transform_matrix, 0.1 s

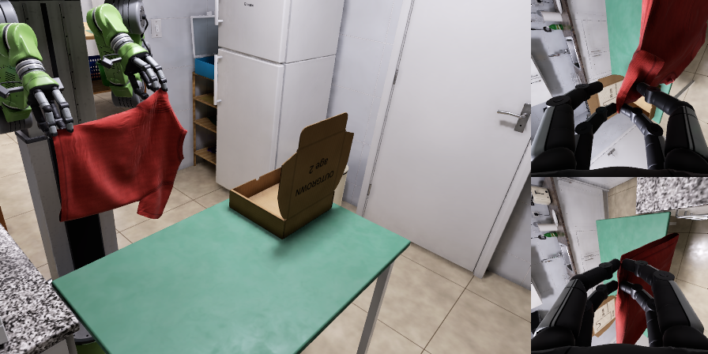R 427 -193 357, 71 0 -70, -70 0 -71, 0, tips 18 -5 147, 18 11 147, -18 8 147, -18 -9 148. L 426 79 408, 77 13 -63, -64 6 -77, 47, tips 19 31 146, 18 -31 147, -18 -9 148, -18 9 147. Base. Camera 1368 -522 747, -57 67 -48, 73 68 7
right matrix: 0.001 -0.700 0.714 0.427 -1.000 -0.002 0.000 -0.193 0.001 -0.714 -0.700 0.357; gripper: 0.000; thumb: 0.018 -0.005 0.147; index: 0.018 0.011 0.147; middle: -0.018 0.008 0.147; ring: -0.018 -0.009 0.148
left matrix: 0.060 -0.637 0.768 0.426 -0.990 0.060 0.127 0.079 -0.127 -0.768 -0.627 0.408; gripper: 0.047; thumb: 0.019 0.031 0.146; index: 0.018 -0.031 0.147; middle: -0.018 -0.009 0.148; ring: -0.018 0.009 0.147
base: 0.000 0.000 0.000

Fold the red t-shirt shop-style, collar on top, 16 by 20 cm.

right matrix: 0.001 -0.720 0.694 0.427 -1.000 0.001 0.002 -0.196 -0.002 -0.694 -0.720 0.344; thumb: 0.018 0.014 0.137; index: 0.018 -0.014 0.134; middle: -0.018 -0.017 0.133; ring: -0.018 0.017 0.133
left matrix: 0.056 -0.660 0.750 0.426 -0.992 0.049 0.117 0.079 -0.114 -0.750 -0.651 0.397; thumb: 0.019 0.032 0.146; middle: -0.018 -0.001 0.145; ring: -0.018 0.001 0.144
